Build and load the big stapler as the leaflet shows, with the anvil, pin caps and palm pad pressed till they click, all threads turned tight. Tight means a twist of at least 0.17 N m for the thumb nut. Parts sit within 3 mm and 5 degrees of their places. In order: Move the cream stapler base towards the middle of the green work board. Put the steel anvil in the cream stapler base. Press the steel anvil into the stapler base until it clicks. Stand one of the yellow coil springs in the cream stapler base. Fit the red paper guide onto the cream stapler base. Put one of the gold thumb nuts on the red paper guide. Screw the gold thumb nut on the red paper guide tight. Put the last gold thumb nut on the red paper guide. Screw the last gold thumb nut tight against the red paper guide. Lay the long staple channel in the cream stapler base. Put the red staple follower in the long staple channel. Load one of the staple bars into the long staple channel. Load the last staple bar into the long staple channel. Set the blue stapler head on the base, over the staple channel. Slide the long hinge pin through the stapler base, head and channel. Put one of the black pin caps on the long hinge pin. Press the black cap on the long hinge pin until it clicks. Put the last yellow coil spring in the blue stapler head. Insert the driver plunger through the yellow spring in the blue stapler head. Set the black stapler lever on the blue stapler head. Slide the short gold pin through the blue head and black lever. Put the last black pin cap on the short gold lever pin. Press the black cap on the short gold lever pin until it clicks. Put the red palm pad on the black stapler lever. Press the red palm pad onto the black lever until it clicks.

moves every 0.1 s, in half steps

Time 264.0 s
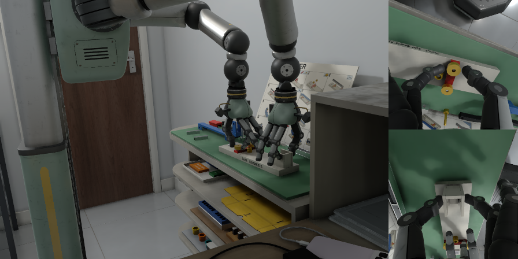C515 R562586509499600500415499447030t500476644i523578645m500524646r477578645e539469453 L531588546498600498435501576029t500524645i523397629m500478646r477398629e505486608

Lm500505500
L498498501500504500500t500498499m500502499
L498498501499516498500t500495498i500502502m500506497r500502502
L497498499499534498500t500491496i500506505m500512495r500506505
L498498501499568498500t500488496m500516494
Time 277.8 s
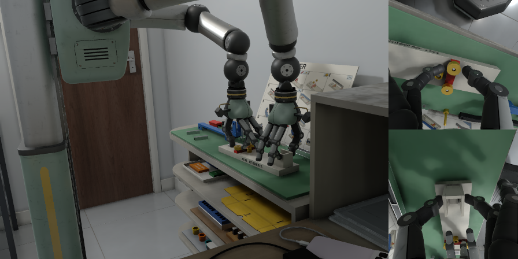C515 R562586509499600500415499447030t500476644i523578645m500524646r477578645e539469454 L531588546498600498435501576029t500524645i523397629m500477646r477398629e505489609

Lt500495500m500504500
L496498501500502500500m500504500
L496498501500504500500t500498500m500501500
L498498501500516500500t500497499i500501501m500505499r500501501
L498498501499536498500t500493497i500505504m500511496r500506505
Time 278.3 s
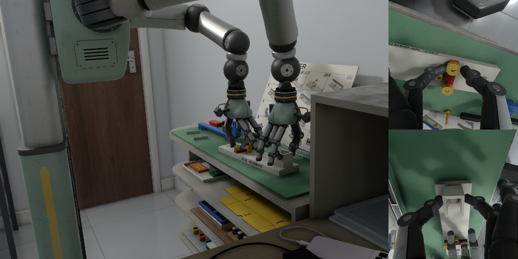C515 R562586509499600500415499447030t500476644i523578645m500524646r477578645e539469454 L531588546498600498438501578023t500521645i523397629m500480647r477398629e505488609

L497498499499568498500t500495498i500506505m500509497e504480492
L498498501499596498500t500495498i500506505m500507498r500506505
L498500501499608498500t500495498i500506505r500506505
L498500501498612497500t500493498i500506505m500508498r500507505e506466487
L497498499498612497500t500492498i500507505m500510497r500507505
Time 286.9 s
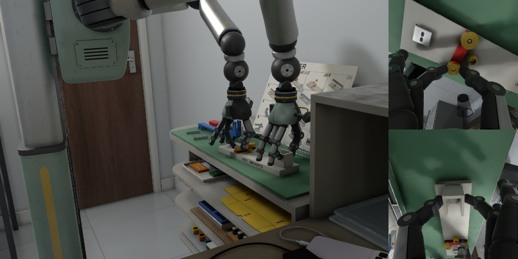C515 R562586509499600500415499447030t500476644i523578645m500524646r477578645e539469454 L531589546498600498577500436018t500519644i523421644m500484646r477413641e507468599

L497498499498614497500r500503502
L497498499499614498500r500505502e501492490
L497498499499614498500r500505503e501502497
L500500500496612498500e500504500
L502500499498612497500t500492497r500504502e501500497
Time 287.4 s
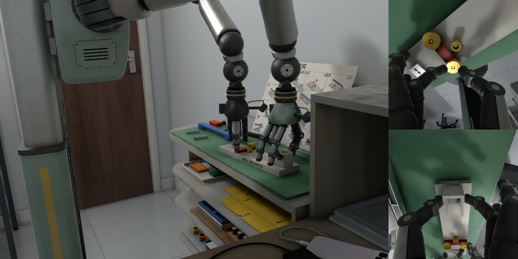C515 R562586509500600500415499447030t500476644i523578645m500524646r477578645e539469453 L530589546498600498483498401017t500517644i523423645m500483646r477417643e507465597

L503498498498610497500r500502501
L504500495498604497500
R497498499500500500500 L496500501501458502500e501514509
hold
Lt500496499r500501500
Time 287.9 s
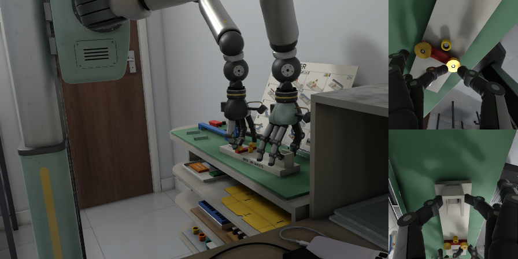C515 R562586508500600499415499447030t500476644i523578645m500523646r477578645e539469453 L530588546497600498448497414014t500516643i523423645m500484645r477419644e507464597

Lt500500501i500497499m500508498r500499499
Li500492497m500505499r500495497
Li500497499m500502500r500497499
Lt500499499i500503501m500500499r500501501
Lt500500499m500500499
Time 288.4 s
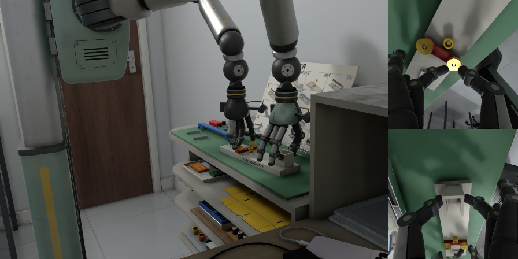C515 R562586508500600499415499447030t500475644i523578645m500523646r477578645e539469453 L530588547497600498451497413015t500517644i523419644m500484645r477417643e507464597

L497502499500496500500
L497498499500488500500t500502500m500501500
L497492499500474500500t500502500i500499500m500499500r500499500
R497498502 L497492499500448500500t500504500m500498500
L498496501501416502500t500503500m500498500
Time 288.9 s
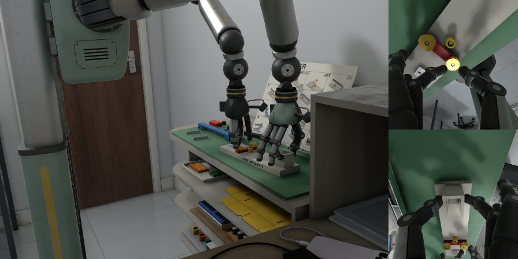C515 R562586508500600499415499447030t500476644i523578645m500523646r477578645e539469453 L530588546498600498464497407018t500518643i523421645m500483645r477418644e507466599

L498498504501396502500t500504501i500489494m500497501r500493496
L497498502504388502500t500503501i500486492m500497501r500488492e500532514
L498498501504402502500t500503501i500486492m500497501r500490493
L497498499501430502500i500487491r500488490
L497504502500450500500t500502501i500490492m500498501r500489491
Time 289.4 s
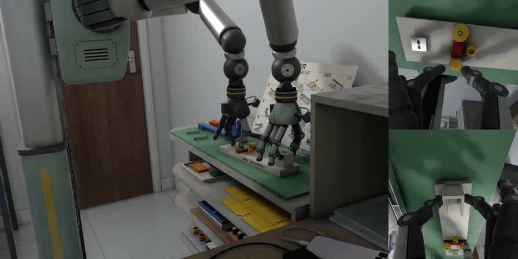C515 R562586508500600499415499447030t500476644i523578645m500523646r477578645e539469453 L530587546497600498551500414026t500523644i523406636m500479646r477409639e507473604

L497514502502458499500r500489491
L498514501500470500500
Li500498498
hold
Lr500496496
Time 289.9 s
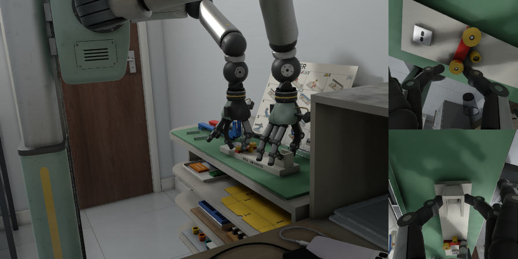C515 R562586509499600499415499447030t500476644i523578645m500523646r477578645e539469453 L530590546498600498572500431030t500525645i523398629m500477647r477400632e507477605

hold
L497494502t500501500m500499500
L498484501r500498498
L503482501502500499500
L507490500504500495500
L508502497504500495500
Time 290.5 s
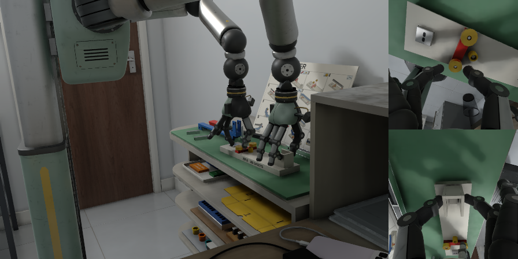C515 R562586509500600499415499447030t500476644i523578645m500523646r477578645e539469453 L531587546499600499572500430032t500526645i523398629m500476647r477401632e507475604

L503512498
L498514501
hold
L498500501
hold
hold
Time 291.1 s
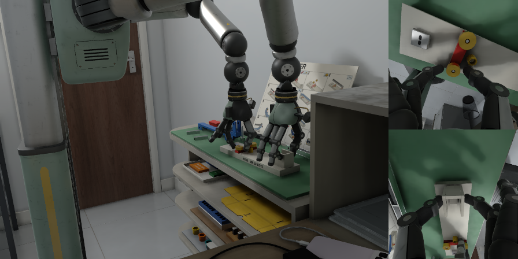C515 R562586509500600499415499447030t500476644i523578645m500523646r477578645e539469453 L532590546500600500572500430032t500526645i523398629m500476647r477401632e507477603

L497498499500502500500t500496500m500504500r500496497
Lt500494500m500505500
Lm500505500
Lt500494500m500505500
L498498501500502500500t500497499m500505498
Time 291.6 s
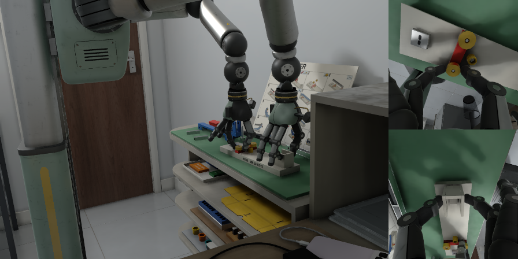C515 R562586508500600499415499447030t500476644i523578645m500523646r477578645e539469453 L532590546500600500571500430023t500521645i523398629m500481647r477398630e507477603

L498498501500504500500t500486494i500503503m500522490r500503503
L498498501500512500500t500476488i500506505m500536480r500506505
L498498501500522500500t500475488i500506505m500537479r500506505
L497498499500528500500t500475488i500506505m500537479r500506505
L497496499500528500500t500477490i500506505m500534482r500506505
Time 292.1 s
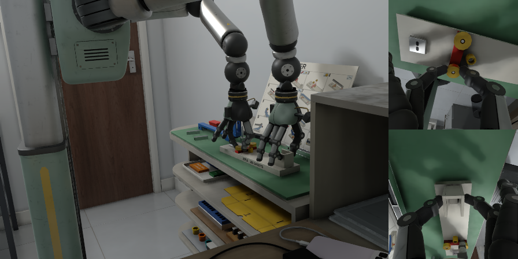C515 R562586508499600499415499447030t500476644i523578645m500523646r477578645e539469453 L532590546500600500562500422017t500518644i523403634m500484646r477403634e507475602

L494496499500528500500t500477489i500507505r500506505
L494496499499528498500i500507505r500506504
L494498499499530498500t500478490i500506504m500531483
L494498499500530500500t500479490i500506504m500530484r500503502
L494496499500530500500t500480491i500504502m500528485r500504502e501484487
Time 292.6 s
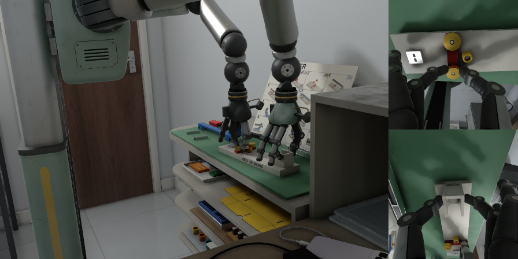C515 R562586509499600499415499447030t500476644i523578645m500524646r477578645e539469453 L533590546500600500538500407016t500518644i523413641m500485645r477411640e507473601

L494498499500528500500m500528486
L494498502500520500500r500503502
L494496502500514500500t500481491i500503501r500504502
L491498501498512501500t500480491i500504502m500525487
L487498499499512503500t500485494i500504502m500517492r500502501
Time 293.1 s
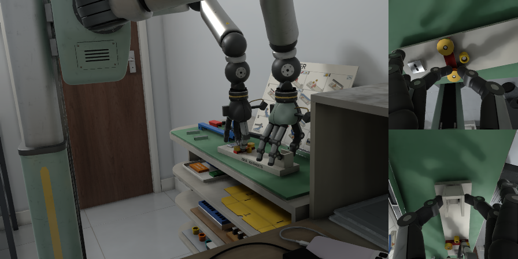C515 R562586509499600499415499447030t500476644i523578645m500524646r477578645e539469453 L533590546501600500521500402006t500516643i523418643m500491644r477417643e508471599

L487498499501510502500t500489496i500504502m500511495r500502501
L488498501500510500500t500492497m500507497r500502501
L491498501498518501500t500494498i500503501m500503499
L491498501499526503500t500496499m500501500
L492498503501528502500t500497499m500499501r500501500
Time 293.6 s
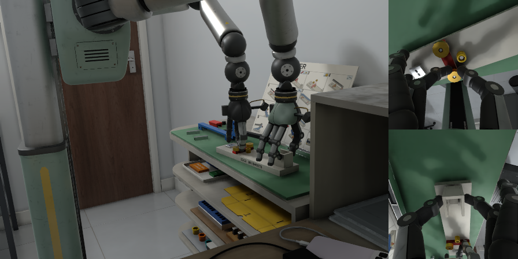C515 R562586509499600500415499447030t500476644i523578645m500524646r477578645e539469453 L533589546500600500507500400008t500516644i523423645m500491644r477419644e508470598

L491500504500528500500t500498499i500497499m500497501r500500499
L491500504500528500500t500497499i500494497m500499500r500497498
L491500504501528502500t500498500i500491495m500499500r500493496
L491500504501530502500t500500501i500482489m500495502r500481488
L491500504501528502500t500500501i500483489m500495502r500482488
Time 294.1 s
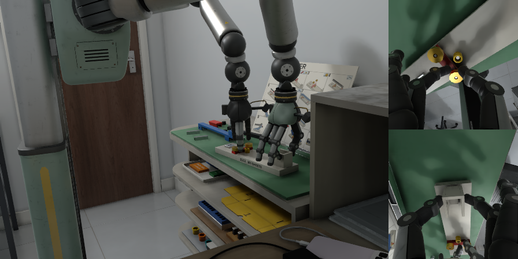C515 R562586509499600500415499447030t500476644i523578645m500524646r477578645e539469453 L533589546501600500484500401011t500517645i523416642m500489645r477416642e508467597

L489500505501518502500i500485489r500485489
hold
hold
R498498501500500500500 L498498501500500500500t500498499
Lt500497499
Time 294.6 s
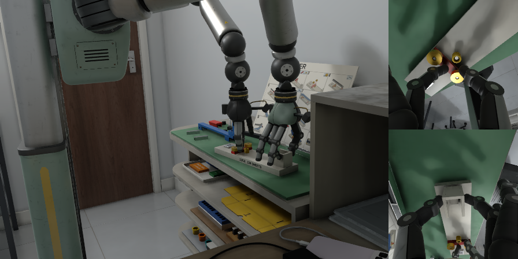C515 R562586509499600500415499447030t500476644i523578645m500524646r477578645e539469454 L533589546500600500474500403017t500519646i523398630m500485647r477398629e508467596

hold
Lt500497499
hold
R497498499 Lt500500499m500498500
Lt500504499m500494500
L497498502500498500500t500507499m500493500
Lt500507500
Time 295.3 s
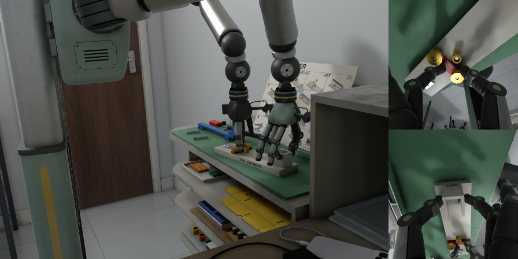C515 R561586509499600500416499446030t500476644i523578645m500524646r477578645e539469453 L533589546500600500475500403025t500522644i523398629m500479647r477398629e508467596

L496496501500494500500t500506500
L498492501500480500500t500503500
L498490501499460498500t500501500
L498492501499426498500t500499500
L497496502500404500500
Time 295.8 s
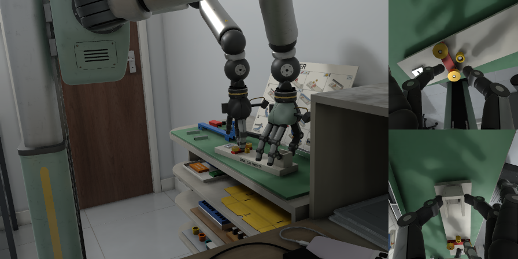C515 R561586509499600500416499446030t500476644i523578645m500524646r477578645e539469453 L533588546501600500517500401030t500525645i523398629m500477647r477398629e507469599

L498498501498402501500
L498502501498412501500
L498508501500434500500
L497512499500458500500
L498508501500480500500
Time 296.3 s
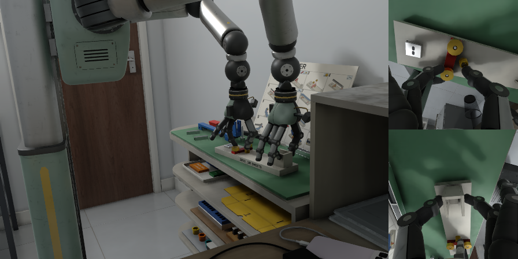C515 R561586509499600500416499447030t500476644i523578645m500523646r477578645e539469453 L533589545501600499569499428029t500524644i523398629m500477647r477398629e507476602

Lt500501501
hold
Lt500502502
L495502503t500503502m500499500
L495496503t500504502
L492488503
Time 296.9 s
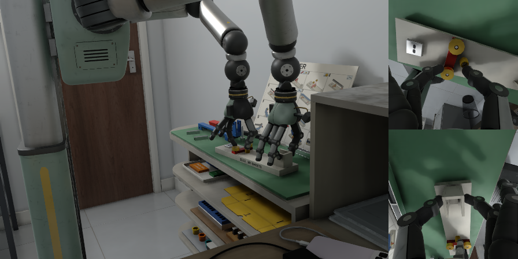C515 R561586509499600500415499447030t500476644i523578645m500523646r477578645e539469454 L533588545501600499571499430031t500525645i523398629m500476647r477398629e507476603

L486484500
L480486499t500501500e499486496
L480502499t500499499e501496497
L482514498
R498498501 L488518501
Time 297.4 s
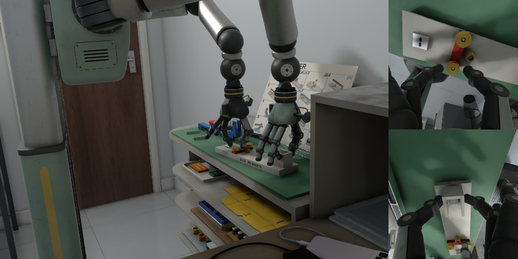C515 R561586509499600500415499447030t500476644i523578645m500523646r477578645e539469453 L529588545500600500571500430033t500526645i523398629m500476647r477398629e507475603

L496514501
L498508501
hold
hold
L498498501502502499500t500499500m500501500
